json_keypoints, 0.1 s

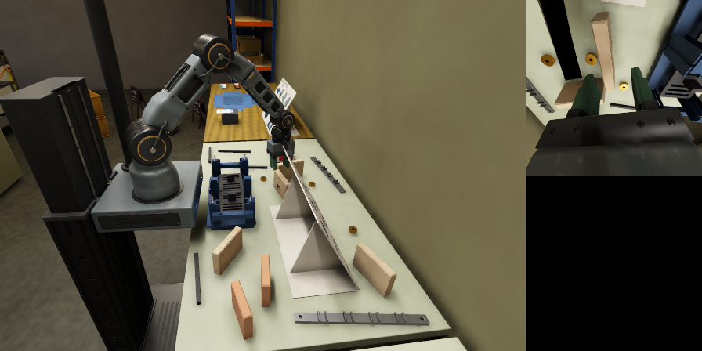R 485 191 150, 0 -2 -100, -95 -33 1, 46. Base. Camera 314 -783 682, 9 86 -51, 100 -10 2
{"arm": {"points": [485.0, 192.9, 269.6, 515.7, 201.7, 149.3, 453.4, 180.2, 149.9]}, "base": [0.0, 0.0, 0.000]}

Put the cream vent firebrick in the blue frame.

{"arm": {"points": [495.6, 195.9, 252.1, 527.1, 204.1, 132.0, 463.4, 187.4, 132.2]}}
